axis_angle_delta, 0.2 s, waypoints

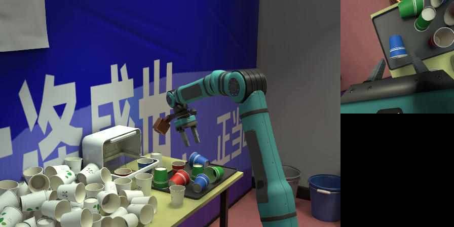R 588 -448 843, -41 10 -91, 26 97 0, 67. Camera -174 1451 1462, 41 -88 -23, -91 -42 0

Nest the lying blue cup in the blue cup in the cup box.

position: 0.0 0.0 -0.6; rotation: 0.64 0.77 0.05 0.8
